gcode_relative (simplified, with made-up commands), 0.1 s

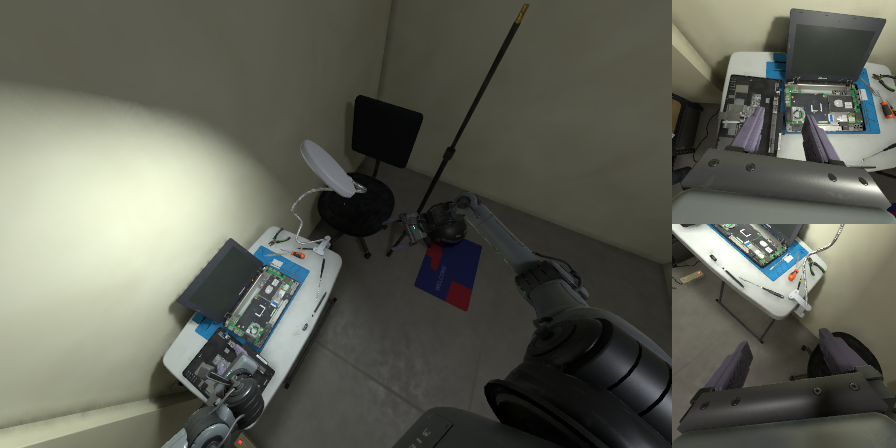R 431 -457 263, 43 56 -71, 90 -25 35, 94. L 396 214 261, 62 21 -75, 31 -95 -1, 54. Base. Camera 216 -39 1036, 42 -30 -85, -58 -81 0

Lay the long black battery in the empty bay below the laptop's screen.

T2 G91 G1 X-0.2 Y0.7 Z-0.1 A0.2 B-0.3 C1.4 S54.0
